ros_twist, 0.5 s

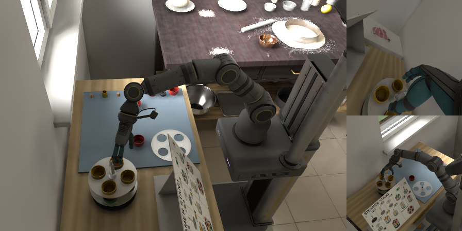R 587 152 221, -5 10 -99, 55 83 6, 62, tips 13 2 104, 18 76 105, 3 76 105. Base. Camera 588 807 1095, -16 -68 -72, -99 15 8

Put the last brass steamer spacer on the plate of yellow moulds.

twist: {linear: {x: 0.019, y: -0.194, z: 0.009}, angular: {x: 0.21, y: -0.04, z: -0.70}}
gripper: {position: 0.062}
thumb: {thumb_x: 0.000, thumb_y: 0.000, thumb_z: 0.000}
index: {index_x: 0.000, index_y: 0.000, index_z: 0.000}
middle: {middle_x: 0.000, middle_y: 0.000, middle_z: 0.000}
cmd_vel: {linear: {x: 0.000, y: 0.000}, angular: {z: 0.000}}
